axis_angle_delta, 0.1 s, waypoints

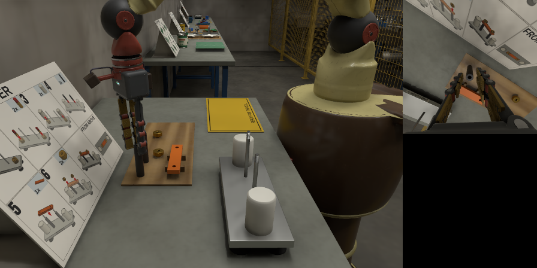R 657 33 97, -3 0 -100, 26 -96 0, 35. Camera 731 699 410, -30 -86 -41, -94 33 0

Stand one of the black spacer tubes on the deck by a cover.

position: 0.0 0.0 -1.3; rotation: 0.38 -0.93 0.00 0.3; gripper: 3.1
